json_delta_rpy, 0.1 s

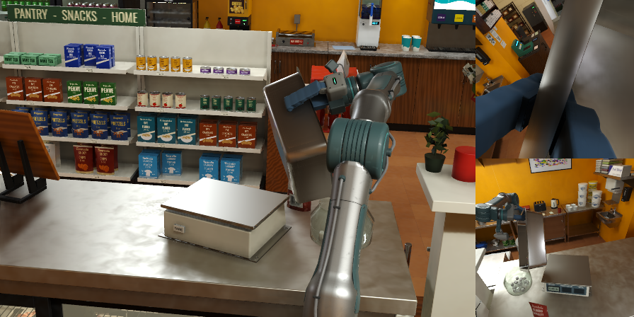R 557 108 422, -8 95 -30, 72 -15 -68, 2. Camera -896 48 812, 93 11 -34, 13 -99 2

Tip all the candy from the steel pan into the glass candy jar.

{"arm": {"position": {"x": 2.5, "y": -1.8, "z": 1.3}, "rotation": {"roll": 0.9, "pitch": 0.1, "yaw": -0.5}, "grip": 0.00}}
